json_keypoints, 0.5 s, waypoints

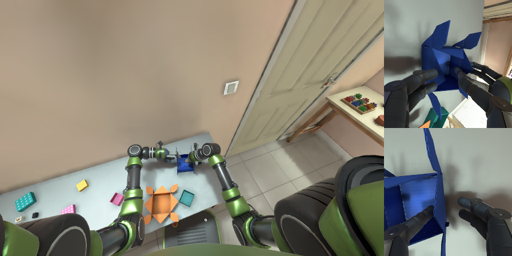R 448 -60 57, 15 3 -99, 0 -100 -3, 35, tips 0 -28 146, 12 24 147, -12 25 147. L 462 55 108, 0 -66 -75, 0 -75 66, 33, tips 0 26 145, 12 -25 146, -12 -25 146. Base. Camera 106 -7 902, 59 -6 -81, -11 -99 0
{"right": {"points": [429.3, -64.5, 175.9, 447.7, -32.7, 58.4, 447.8, -88.1, 56.5], "thumb": [0.0, -27.8, 145.7], "index": [11.5, 24.5, 146.6], "middle": [-11.5, 24.8, 147.0]}, "left": {"points": [462.0, 134.5, 198.0, 462.3, 34.8, 126.2, 462.4, 74.7, 90.6], "thumb": [0.0, 25.7, 145.5], "index": [11.5, -25.1, 146.3], "middle": [-11.5, -24.7, 146.3]}, "base": [0.0, 0.0, 0.000]}

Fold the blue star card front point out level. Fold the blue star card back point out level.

{"right": {"points": [447.4, -104.1, 224.4, 455.7, -32.6, 126.0, 456.9, -71.2, 107.4], "thumb": [0.0, -20.0, 144.9], "index": [11.5, 18.8, 146.2], "middle": [-11.5, 18.5, 146.4]}, "left": {"points": [463.0, 133.3, 222.5, 462.4, 39.4, 144.9, 462.4, 71.3, 117.7], "thumb": [0.0, 17.9, 143.4], "index": [11.5, -18.3, 145.3], "middle": [-11.5, -18.1, 145.2]}, "base": [-0.1, 0.0, 0.000]}
